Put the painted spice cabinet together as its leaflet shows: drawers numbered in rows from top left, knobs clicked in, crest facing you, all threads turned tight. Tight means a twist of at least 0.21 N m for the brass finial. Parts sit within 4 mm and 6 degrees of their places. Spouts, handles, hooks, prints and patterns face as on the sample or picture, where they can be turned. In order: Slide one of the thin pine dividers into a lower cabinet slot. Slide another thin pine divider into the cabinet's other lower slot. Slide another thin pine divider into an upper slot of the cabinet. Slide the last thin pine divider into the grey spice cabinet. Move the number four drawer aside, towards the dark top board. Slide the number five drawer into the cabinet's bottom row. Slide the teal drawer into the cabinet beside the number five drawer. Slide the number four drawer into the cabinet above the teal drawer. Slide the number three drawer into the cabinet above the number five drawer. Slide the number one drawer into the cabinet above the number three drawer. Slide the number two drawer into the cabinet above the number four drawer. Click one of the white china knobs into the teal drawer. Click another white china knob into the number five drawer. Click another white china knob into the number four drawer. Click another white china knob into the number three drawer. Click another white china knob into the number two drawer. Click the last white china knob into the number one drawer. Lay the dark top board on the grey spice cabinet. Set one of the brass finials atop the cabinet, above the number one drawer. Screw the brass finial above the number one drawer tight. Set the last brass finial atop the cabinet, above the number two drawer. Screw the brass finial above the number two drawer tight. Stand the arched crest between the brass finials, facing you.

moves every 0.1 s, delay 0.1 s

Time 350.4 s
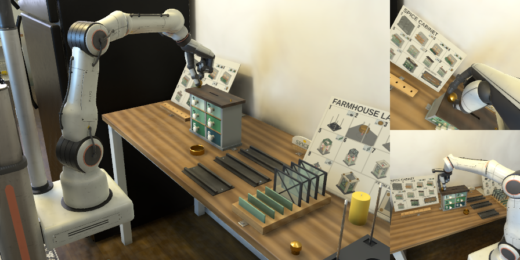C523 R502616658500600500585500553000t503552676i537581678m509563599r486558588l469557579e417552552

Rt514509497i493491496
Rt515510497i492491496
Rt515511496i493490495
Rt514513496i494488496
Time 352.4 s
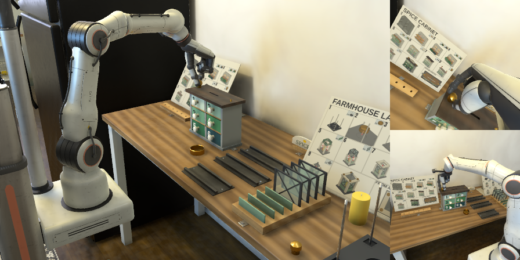C523 R503617658500600500585500553000t506550677i537581678m509563599r486558588l469557579e417552552

Rt514510497i493491496
Rt514511496i492490495
Rt515512496i493489496
Rt514514496i494488496
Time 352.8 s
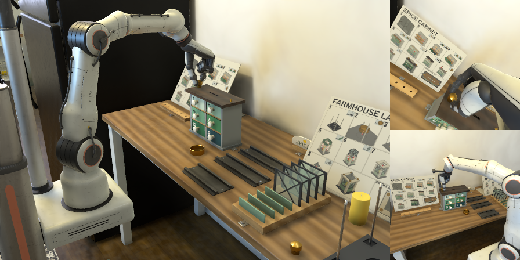C523 R503617659500600500585500553008t512546677i530587678m509563599r486558588l469557579e417552552

Ri496486496
Rt504500499i495501499
Rt502497499i498503500
Rt501496499i500504500
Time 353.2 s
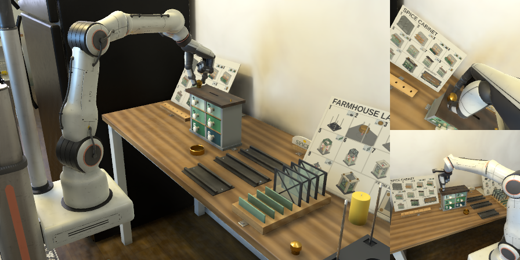C523 R503617658500600500585500553011t520544677i522589679m509563599r486558588l469557579e417552552

Rt498497500i503503500
Rt490500500i509500500
Rt484505500i515495500
Rt483509500i516491500
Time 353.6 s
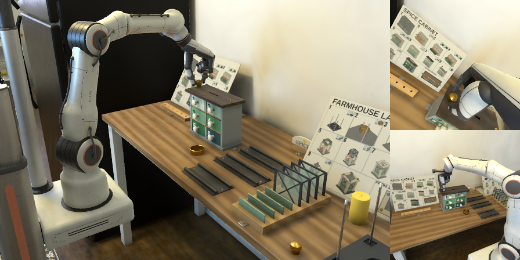C523 R503617658500600500585500553016t514540676i529593679m509563599r486558588l469557579e417552552

Rt490510500i509491499
Rt500511499i500490498
Rt509513499i494487497
Rt512513498i493487496
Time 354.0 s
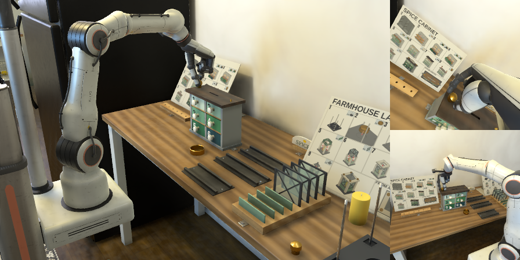C523 R503617658500600500585500553000t502552676i540581677m509563599r486558588l469557579e417552552

Rt513509499i495491497
Rt513508499i495492497
Rt514508498i494492496
Rt514509497i493491496
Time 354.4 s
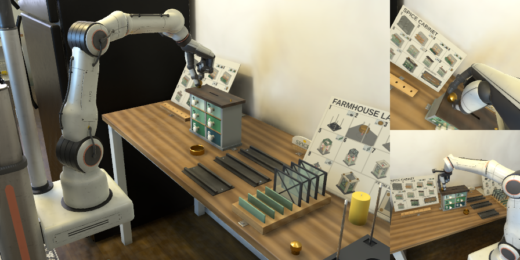C523 R503616658500600500585500553001t506550677i537582678m509563599r486558588l469557579e417552552

Rt515510497i492491496
Rt515512496i492490495
Rt514513496i493488496
Rt512515495i495487495
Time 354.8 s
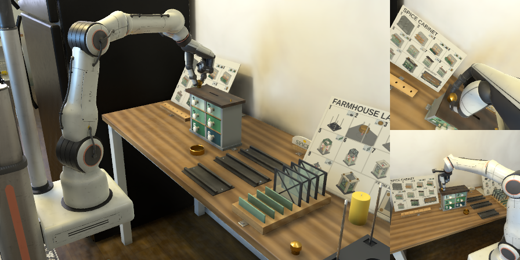C523 R503617658500600500585500553009t515545677i528588678m509563599r486558588l469557579e417552552

Rt510515495i497486496
Rt503499500i498502500
Rt501496500i500504500
Rt498496500i501504500
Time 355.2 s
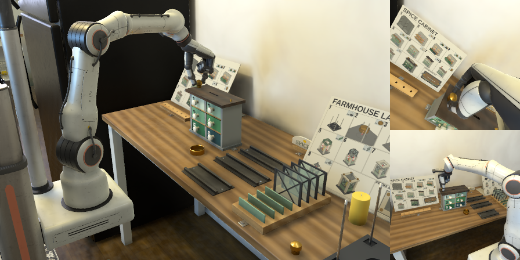C523 R503617658500600500585500553012t521543677i522591678m509563599r486558588l469557579e417552552

Rt493498500i507501500
Rt486503500i513497500
Rt483508500i516493500
Rt487510499i512491499
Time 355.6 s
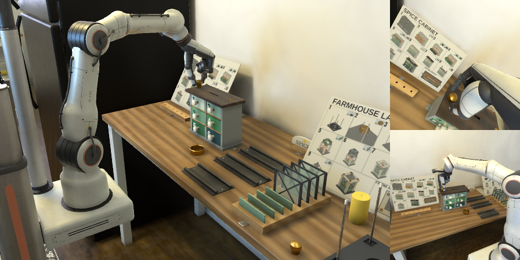C523 R503617658500600500585500553015t514541677i530592678m509563599r486558588l469557579e417552552

Rt496510499i504491499
Rt506512499i497488498
Rt511513499i493486497
Rt513509499i494491497
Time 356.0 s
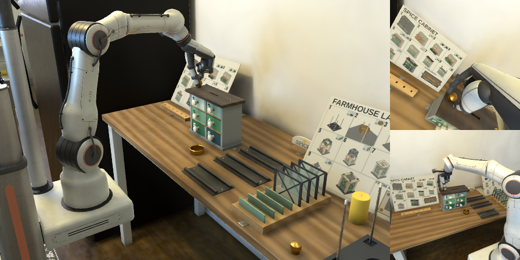C523 R503617658500600500585500553000t503552676i539580678m509563599r486558588l469557579e417552552

hold
Rt513508498i494492496
Rt513509498i493491496
Rt514510497i492491496
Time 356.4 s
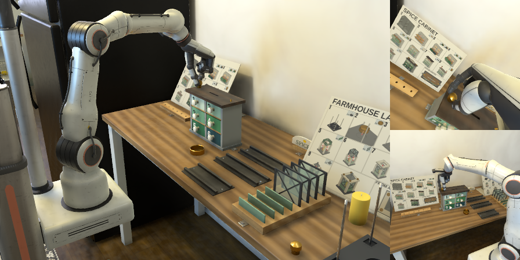C523 R503616658500600500585500553002t507549677i536583678m509563599r486558588l469557579e417552552

Rt515511496i493490495
Rt514513495i493489495
Rt513514495i494487495
Rt511515496i496486496
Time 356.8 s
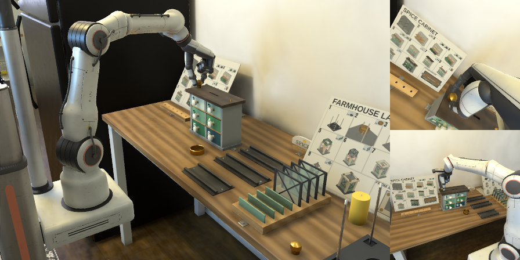C523 R503617658500600500585500553010t516545676i526588678m509563599r486558588l469557579e417552552

Rt504499500i497501500
Rt501497500i499504500
Rt500496500i500504500
Rt496497500i504502500
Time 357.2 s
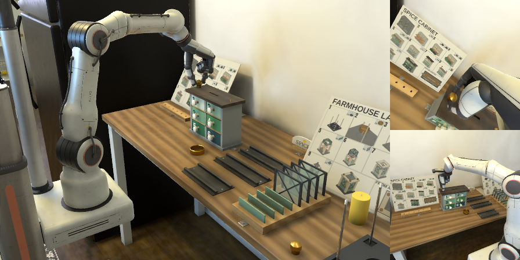C523 R503617658500600500585500553013t521543677i522591678m509563599r486558588l469557579e417552552

Rt489500500i511499500
Rt483506500i516494500
Rt484509500i515491500
Rt492510499i507491499
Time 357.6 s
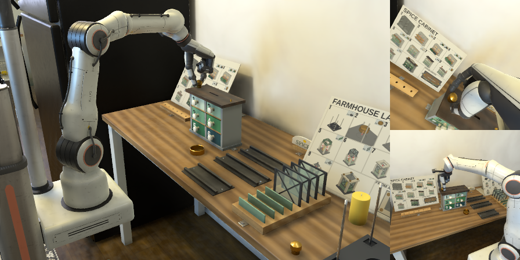C523 R503617658500600500585500553012t506543677i537589678m509563599r486558588l469557579e417552552

Rt503512499i499489498
Rt510514498i493487496
Rt511513498i493487496
Rt512508499i494491497
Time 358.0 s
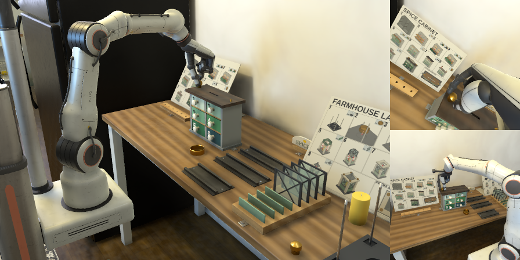C523 R503617658500600500585500553000t503552676i539580677m509563599r486558588l469557579e417552552

Rt513508499i494492497
Rt514508498i494492496
Rt514510497i493491496
Rt515511497i493490496
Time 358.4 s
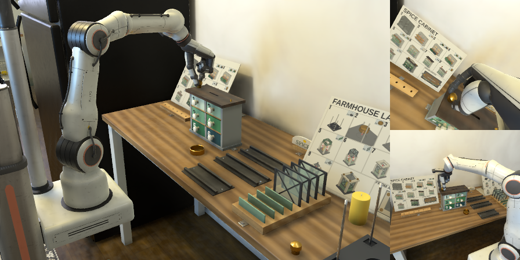C523 R503617658500600500585500553004t508548677i535584678m509563599r486558588l469557579e417552552

Rt515512496i493489496
Rt514514496i494488496
Rt512515495i495487495
Ri497486496
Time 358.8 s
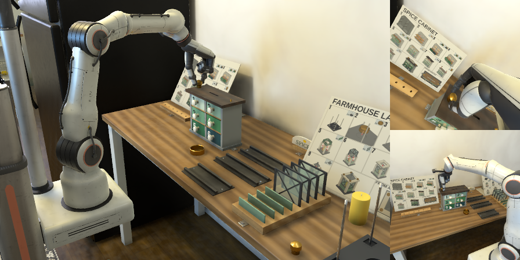C523 R503617658500600500585500553010t518544677i525588679m509563599r486558588l469557579e417552552

Rt502498499i498502500
Rt500495499i500505500
Rt497496500i502504500
Rt491499500i508501500
